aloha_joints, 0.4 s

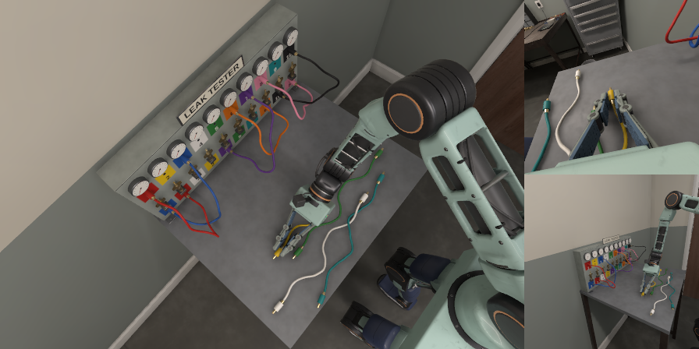R joints 20 62 7 111 -113 -52 11, 433 139 24, 0 83 -56, 100 0 0, 13. Torso joints 406. Base. Camera 319 224 938, 30 -21 -93, -75 -65 -10
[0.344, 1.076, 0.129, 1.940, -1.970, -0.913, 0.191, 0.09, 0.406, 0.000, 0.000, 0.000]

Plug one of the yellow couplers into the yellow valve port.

[0.373, 0.919, 0.165, 2.075, -1.753, -0.808, 0.215, 0.00, 0.406, 0.000, 0.000, 0.000]
